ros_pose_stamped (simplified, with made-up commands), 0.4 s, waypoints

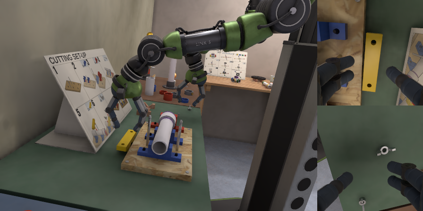R 305 -178 864, 13 -13 -98, 92 -36 17, 49, tips 0 -34 146, 12 33 147, -12 33 147. L 597 84 861, -7 4 -100, 92 -39 -8, 45, tips 0 32 146, 12 -31 147, -12 -31 147. Base. Camera 675 716 1135, -25 -92 -31, -97 23 11
right_pose: {position: {x: 0.3049, y: -0.1784, z: 0.8644}, orientation: {x: 0.823, y: 0.560, z: 0.018, w: 0.094}}
right_gripper: {position: 0.0490}
right_thumb: {thumb_x: 0.0000, thumb_y: -0.0335, thumb_z: 0.1455}
right_index: {index_x: 0.0115, index_y: 0.0326, index_z: 0.1467}
right_middle: {middle_x: -0.0115, middle_y: 0.0325, middle_z: 0.1466}
left_pose: {position: {x: 0.5973, y: 0.0839, z: 0.8612}, orientation: {x: -0.833, y: -0.553, z: 0.018, w: 0.035}}
left_gripper: {position: 0.0454}
left_thumb: {thumb_x: 0.0000, thumb_y: 0.0318, thumb_z: 0.1458}
left_index: {index_x: 0.0115, index_y: -0.0307, index_z: 0.1468}
left_middle: {middle_x: -0.0115, middle_y: -0.0306, middle_z: 0.1469}
base: {forward: 0.0000, left: 0.0000, turn_left: 0.000}

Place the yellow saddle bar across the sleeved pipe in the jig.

right_pose: {position: {x: 0.2387, y: -0.2889, z: 0.8341}, orientation: {x: 0.826, y: 0.561, z: -0.020, w: 0.047}}
right_gripper: {position: 0.0491}
right_thumb: {thumb_x: 0.0000, thumb_y: -0.0335, thumb_z: 0.1456}
right_index: {index_x: 0.0115, index_y: 0.0322, index_z: 0.1467}
left_pose: {position: {x: 0.5970, y: 0.0830, z: 0.8601}, orientation: {x: -0.830, y: -0.556, z: 0.019, w: 0.035}}
left_gripper: {position: 0.0455}
left_thumb: {thumb_x: 0.0000, thumb_y: 0.0324, thumb_z: 0.1460}
left_index: {index_x: 0.0115, index_y: -0.0308, index_z: 0.1467}
left_middle: {middle_x: -0.0115, middle_y: -0.0307, middle_z: 0.1469}
base: {forward: 0.0000, left: 0.0001, turn_left: 0.000}
